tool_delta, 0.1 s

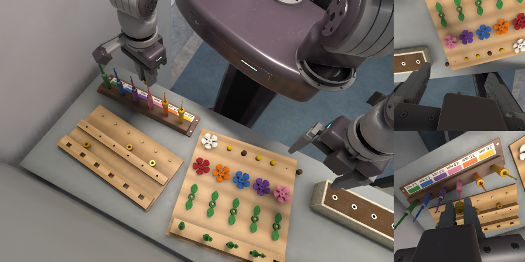R -78 475 362, 0 100 1, 76 0 -65, 17. L 286 417 127, 1 100 0, -71 1 70, 94. Base. Camera 663, 9 91 41, 99 -10 0

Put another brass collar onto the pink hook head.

R500500508500500500483 L500500500 B500500500
